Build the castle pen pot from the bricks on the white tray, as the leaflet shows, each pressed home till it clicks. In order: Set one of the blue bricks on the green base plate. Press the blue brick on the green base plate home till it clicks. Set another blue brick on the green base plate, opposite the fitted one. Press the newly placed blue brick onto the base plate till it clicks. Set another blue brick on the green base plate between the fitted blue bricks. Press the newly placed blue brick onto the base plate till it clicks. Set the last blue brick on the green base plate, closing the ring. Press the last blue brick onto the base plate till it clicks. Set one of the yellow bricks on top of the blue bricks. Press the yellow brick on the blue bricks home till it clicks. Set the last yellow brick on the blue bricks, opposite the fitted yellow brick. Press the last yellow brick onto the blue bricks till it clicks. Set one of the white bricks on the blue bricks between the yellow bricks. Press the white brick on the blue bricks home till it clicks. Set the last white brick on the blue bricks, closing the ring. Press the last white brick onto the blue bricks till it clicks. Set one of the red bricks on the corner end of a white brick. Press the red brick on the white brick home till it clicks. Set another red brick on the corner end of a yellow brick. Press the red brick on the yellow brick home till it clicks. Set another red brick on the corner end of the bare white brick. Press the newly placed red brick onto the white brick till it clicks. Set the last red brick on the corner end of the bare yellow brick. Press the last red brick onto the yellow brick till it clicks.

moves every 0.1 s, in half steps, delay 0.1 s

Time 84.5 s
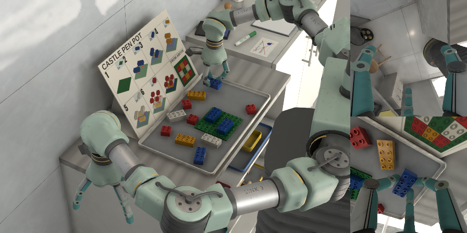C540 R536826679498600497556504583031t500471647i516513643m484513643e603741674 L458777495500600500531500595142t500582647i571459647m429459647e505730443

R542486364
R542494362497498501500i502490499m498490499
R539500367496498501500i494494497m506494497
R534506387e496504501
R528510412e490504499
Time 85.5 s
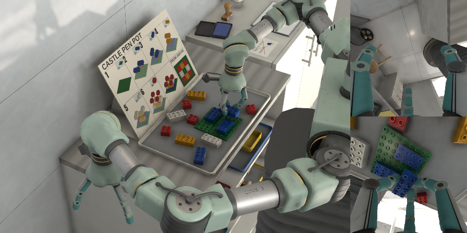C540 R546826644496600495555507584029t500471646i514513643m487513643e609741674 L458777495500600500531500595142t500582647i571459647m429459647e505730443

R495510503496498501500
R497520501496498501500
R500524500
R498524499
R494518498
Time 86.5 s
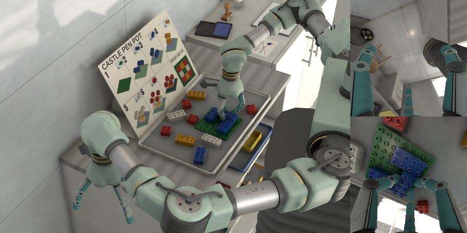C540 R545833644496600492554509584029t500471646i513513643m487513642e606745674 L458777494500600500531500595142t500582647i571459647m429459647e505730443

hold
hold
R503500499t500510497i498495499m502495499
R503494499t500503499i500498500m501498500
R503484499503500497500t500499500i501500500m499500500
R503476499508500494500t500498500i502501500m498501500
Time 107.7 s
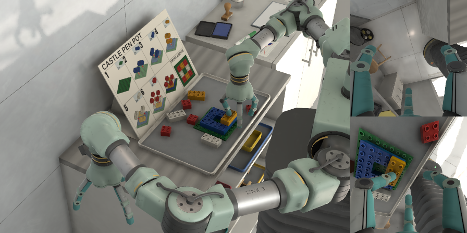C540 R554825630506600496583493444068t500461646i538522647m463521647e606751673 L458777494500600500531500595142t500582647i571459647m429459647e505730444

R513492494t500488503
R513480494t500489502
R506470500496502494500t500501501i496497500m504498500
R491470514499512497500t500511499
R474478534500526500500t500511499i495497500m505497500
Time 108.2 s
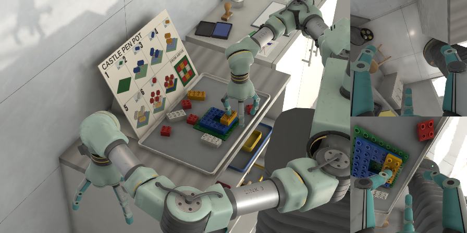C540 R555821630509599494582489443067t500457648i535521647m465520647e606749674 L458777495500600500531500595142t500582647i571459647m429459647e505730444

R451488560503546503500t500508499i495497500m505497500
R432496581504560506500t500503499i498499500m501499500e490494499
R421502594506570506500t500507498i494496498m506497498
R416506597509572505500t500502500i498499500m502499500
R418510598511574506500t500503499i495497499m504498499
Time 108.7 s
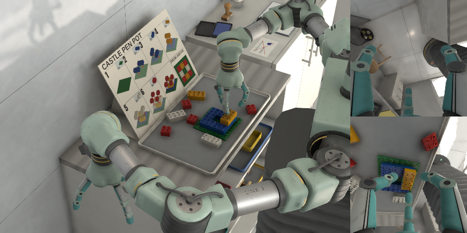C540 R541821647504600494551493414050t500468646i529517646m471517646e604748673 L458777495500600500531500595142t500582647i571459647m429459647e505730443

R417514595511572506500t500498501i500500501m500500501
R418520598511572504500t500499500i501500500
R419522594512570502500
R432524581510562501500
R449524561508548501500
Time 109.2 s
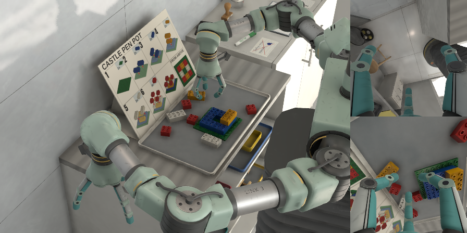C540 R525825666501600500504500400051t500466646i529517647m471517647e592752670 L458777495500600500531500595142t500582647i571459647m429459647e505730443

R472516535506528502500
hold
R499498502
hold
hold
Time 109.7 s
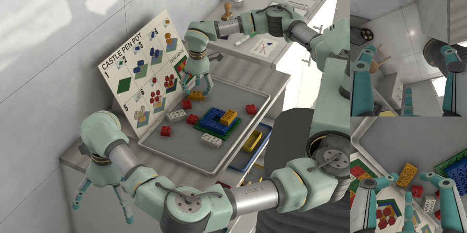C540 R519827672500600503487503401052t500466646i530517646m471517647e589753668 L458777495500600500531500595142t500582647i571459647m429459647e505730443

R501498498
hold
R501498498
R499498497
hold
R501498498
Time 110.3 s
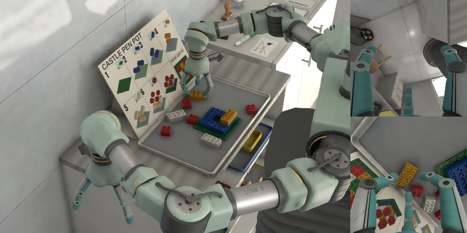C540 R519828672500600503488503401052t500466646i530517646m471517647e588754668 L458777495500600500531500595142t500582647i571459647m429459647e505730443

hold
hold
R503516499
R503532499
R503542499
R501534498t500504500i496498500m504498500
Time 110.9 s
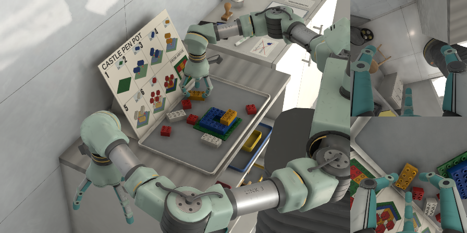C540 R519832672500600503488503401052t500466646i530517646m471517647e587756667 L458777495500600500531500595142t500582647i571459647m429459647e505730443

R502520501t500505500m505497500
R503508499i496498500m505497500
Rt500499500i496498500m505497500
Rt500499500i501500500m505497500
Ri501500500m505496499
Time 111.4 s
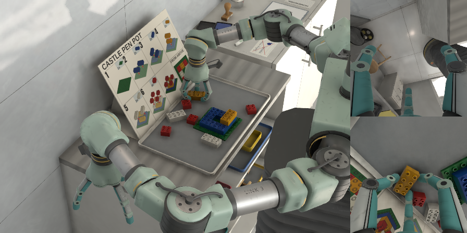C540 R519835672500600503488503401043t500468647i526515647m478514647e587758667 L458777494500600500531500595142t500582647i571459647m429459647e505730443

Rt500506499i495497499m504497498
Rt500511497i488493496m509494496
R501492498t500515495i484491493m512492493
R501470498i489492495m511490494
R501448496500498500500i491492496m510491495
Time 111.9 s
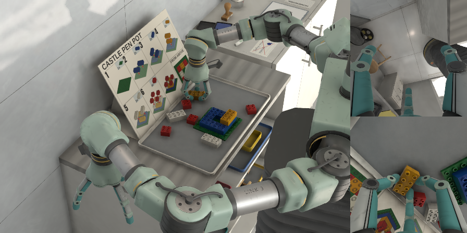C540 R519834672500600503488503401029t500470647i514513643m486513643e587757667 L458777495500600500531500595142t500582647i571459647m429459647e505730443

R508444482500484500500i496492498m506491497
R515454461500466500500i498492498m503491497
R523468434502442501500
R528474412502424501500t500514495i499491498m501490498
R534480402502412501500
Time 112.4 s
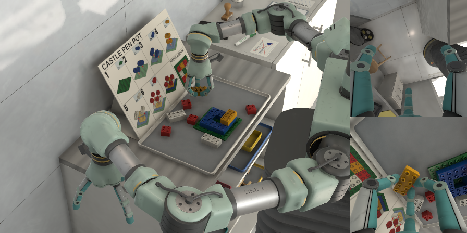C540 R521825663499600504517504401027t500470647i512512643m489512643e591752669 L458777495500600500531500595142t500582647i571459647m429459647e505730443

R536488396503408499500
R536496396502406501500
R533500397502410501500i500490498m500489498
R530504413501422503500
R523506434501440503500e489496496
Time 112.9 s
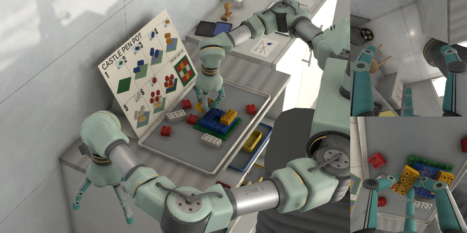C540 R529825640495600504578506437027t500469647i513512643m488511644e592750670 L458777494500600500531500595142t500582647i571459647m429459647e505730443

R515504461500464500500
hold
Rt500516495i501490499m499489498
hold
hold
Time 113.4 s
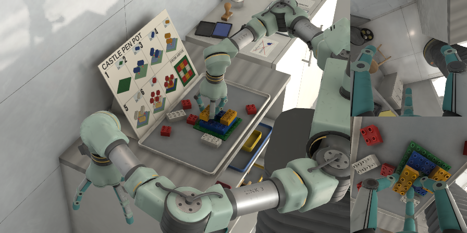C540 R530825636495600504584506447027t500469647i514511644m488511644e591749670 L458777494500600500531500595142t500582647i571459647m429459647e505730443

hold
hold
R504498501
Rt500517494i501491498m498490498
hold
hold
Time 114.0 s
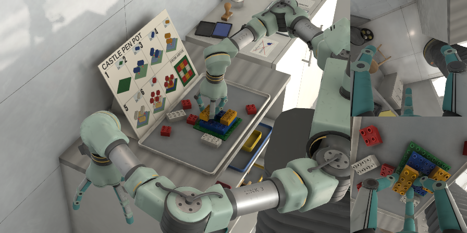C540 R530826636495600504584506446028t500469647i514511644m487511644e592749670 L458777494500600500531500595142t500582647i571459647m429459647e505730443

R503504497501500503500
R503508497501498503500
R503512497
R503508499
R503508499
R503506499
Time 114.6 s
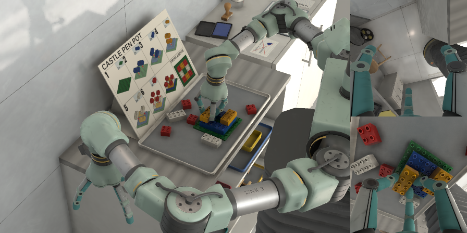C540 R530828636494600504585507447029t500469647i514511644m486511644e592751670 L458777494500600500531500595142t500582647i571459647m429459647e505730443

R503508499
R503508499
hold
hold
Ri502490499m499490499
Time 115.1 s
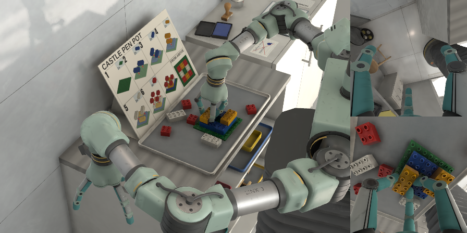C540 R530828636494600504584508447028t500469647i514511643m487511644e592751670 L458777494500600500531500595142t500582647i571459647m429459647e505730444

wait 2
R502500501t500509497i500496499m500496499
R502494501t500501500i499500500m500500499
R502486501497500495500t500499500i501501500m498501500
R503476499494500492500t500497500i503501500m497501500
R506466496492500487500t500496499i504501500m496501500
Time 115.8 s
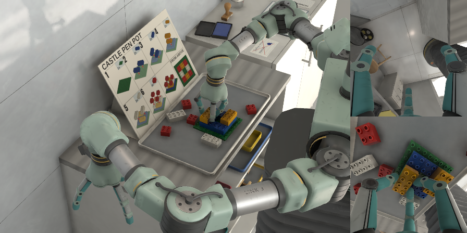C540 R530826636497600502585504447033t500465647i515512644m485512644e591750670 L458777495500600500531500595142t500582647i571459647m429459647e505730444

R513462492489500482500t500493499i512505501m488505501
R531468483488500479500t500487499i519509502m480509502
R543480476486500479500t500492500i518508502m482508502
R538494479t500497500i512505502m488506502
R523508488t500501500i506502501m494503501
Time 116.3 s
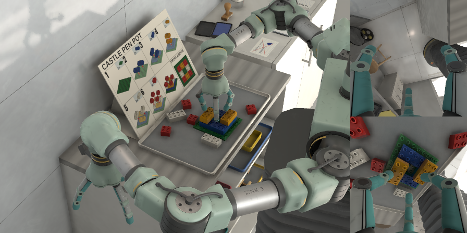C540 R536822633509599494584489447068t500455647i535521646m465521646e591748670 L458777494500600500531500595142t500582647i571459647m429459647e505730443

R509520497
R504528499i502501500
R502530501m499500500
R505536497499500497500t500498501
R507534498t500497502
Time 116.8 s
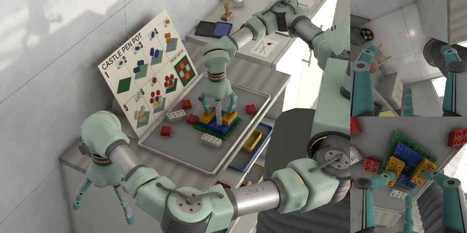C540 R537825632508600495584491447069t500459645i538522646m463522647e591749670 L458777494500600500531500595142t500582647i571459647m429459647e505730444

hold
R507528498t500495503
Rt500494503
Rt500492503i500499501
R509526497t500491503
R512510495t500490503
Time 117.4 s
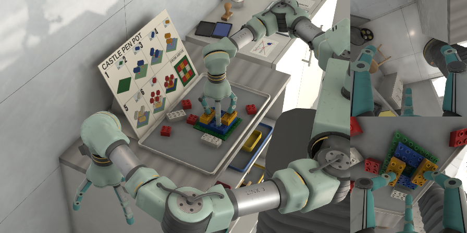C540 R536825632507600496584492446069t500460645i538523646m462522647e591750670 L458777494500600500531500595142t500582647i571459647m429459647e505730444

R514494494t500490503i500499501
R514480494t500490503i500499501
R510472495496502494500t500501501i496498500m503498500
R501470490498516499500t500511499i495498500m504497500
R495478482501536503500i495498500m504497500
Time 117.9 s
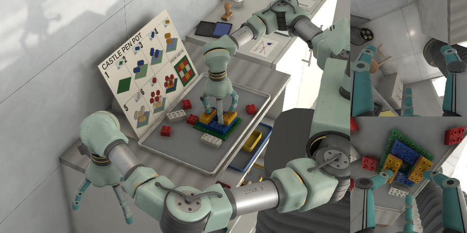C540 R538821631510599494583488445067t500457648i536520647m464521647e592748670 L458777495500600500531500595142t500582647i571459647m429459647e505730444

R489486469503564503500t500508499i495497500m504497500
R483494461505586504500t500504499i495497500m504498500
R478496457507598504500t500503499i498498499
R477500455509602505500t500507498i494496498m507496498
R477502453510604503500t500501500i499499500m502499500e460522481
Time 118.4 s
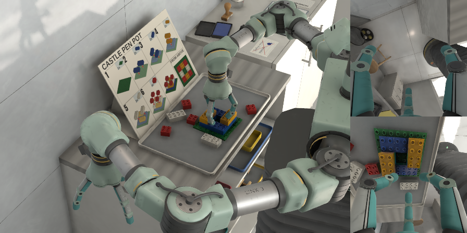C540 R534820624503600494537494407051t500468646i529517646m470517646e589752668 L458777494500600500531500595142t500582647i571459647m429459647e505730443

R477504453510604503500t500498500
R479514453510604501500t500497501
R479526455511602499500i501501500
R481536460509588499500
R485536470505568497500
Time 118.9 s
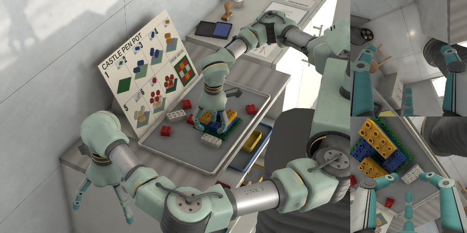C540 R528825613501600502459502409052t500466647i529517646m471517647e578759662 L458777494500600500531500595142t500582647i571459647m429459647e505730443

R493524483503540499500
R498512493
hold
hold
R503498499500500500500
hold
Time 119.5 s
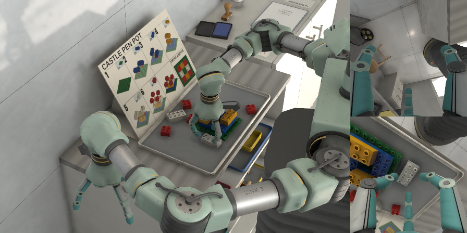C540 R527828612502600502448503415052t500466647i530517646m471517647e576763660 L458777494500600500531500595142t500582647i571459647m429459647e505730443

R502500501
R502516501500502500500
R502532501
R503540499
R503534499t500504500i497498500m504498500
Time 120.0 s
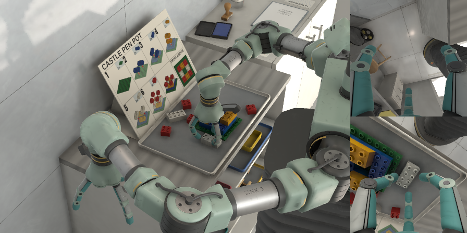C540 R527832612502600502447503415052t500466647i530517646m471517647e576765659 L458777494500600500531500595142t500582647i571459647m429459647e505730443

R503520499t500505500i496498500
R502508501t500505500i496498500m504498500
Rt500501500i496498500m504497500
Ri496497500m504497500
Ri496497500m499500500
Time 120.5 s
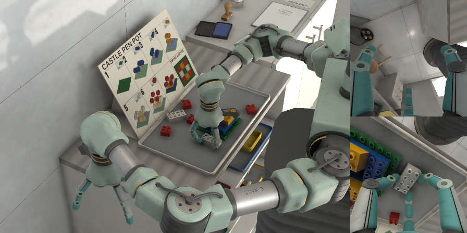C540 R527835612502600502447503415043t500469647i525515647m476515647e577767659 L458777494500600500531500595142t500582647i571459647m429459647e505730443

Ri496497500m499500500
Ri496497500
Ri495496500
Ri495496500
Rt500502499i498498498m502498499
Rt500507498i493495496m508495497
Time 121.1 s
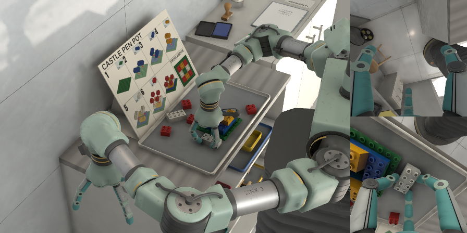C540 R527835612502600502447503415041t500469647i521513648m475515647e577767659 L458777494500600500531500595142t500582647i571459647m429459647e505730443

Rt500512496i488491494m513492495
Rt500515495i486490493m514491494
R503492499i491490495m508492496
R501470498i492491495m507493496
R502444501i495491496m504493497
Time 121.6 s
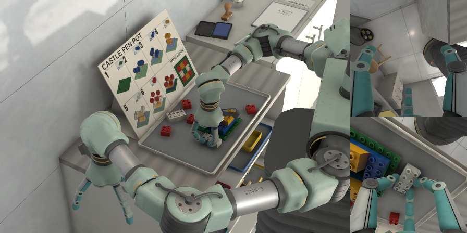C540 R527835612502600502447503415027t500469647i511512643m487512643e577766659 L458777494500600500531500595142t500582647i571459647m429459647e505730443

R506436514i495491496m504493497
R514442528502500501500
R519450538503500499500
R521456540i498491497m502493498
R520470542503502499500
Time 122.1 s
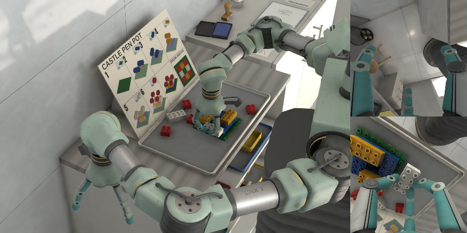C540 R529823616502600503447504415025t500469647i509512643m488512642e580759663 L458777494500600500531500595142t500582647i571459647m429459647e505730443

R521488540503502499500
R520500542504502499500
R519504540
R514502528503500499500i499490497m501492498
hold
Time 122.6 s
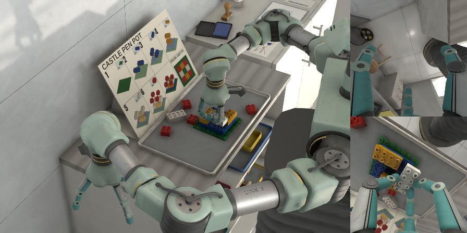C540 R533821625502600505446506416025t500469647i509512643m488512642e587757667 L458777494500600500531500595142t500582647i571459647m429459647e505730443

hold
hold
hold
R503504497503498499500i500489498
R503510497505496497500
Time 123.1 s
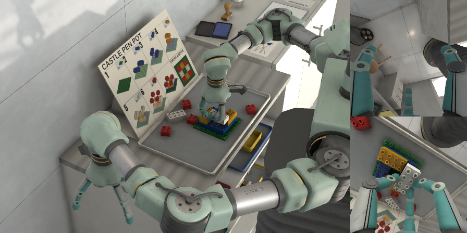C540 R534822626503600506447507416025t500469647i509512643m488511642e587756667 L458777494500600500531500595142t500582647i571459647m429459647e505730443

R501520496
R501524498
R501524503
R503518505m500491499
R503514505i496492497m503494498
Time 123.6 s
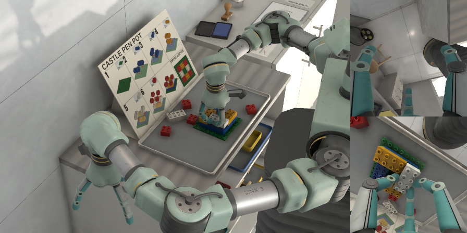C540 R533827627504600508448509415025t500469647i509511643m488511643e585759666 L458777494500600500531500595142t500582647i571459647m429459647e505730443

R501512503
R502512501
R503512499
hold
hold
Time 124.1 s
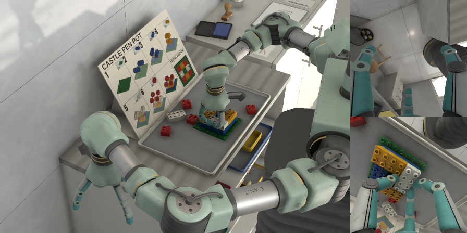C540 R533828627504600508448509415025t500469647i508512643m489512642e585760666 L458777494500600500531500595142t500582647i571459647m429459647e505730443

hold
R503500499t500511497i497495498m502495499
R504494499498500499500t500504499i499498499m501498499
R504486501495500503500t500499500i501500500m499500500
R504476499490500505500t500498500i502501500m498501500
R501466496484500510500t500497500i503501500m497501500
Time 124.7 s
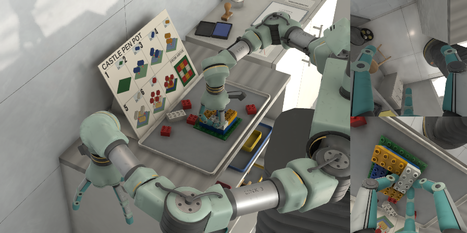C540 R533827627503600506448506415028t500467647i509513643m488512643e587759666 L458777495500600500531500595142t500582647i571459647m429459647e505730443

R498462487481500513500t500496499i504502500m496502500
R490468467477500513500t500489500i519508503m483507503
R484480451477500513500t500488500i524509504m479509504
R484496457t500493500i521507503m481507503e493510496
R491508476t500499500i513503501m489504501e493510496
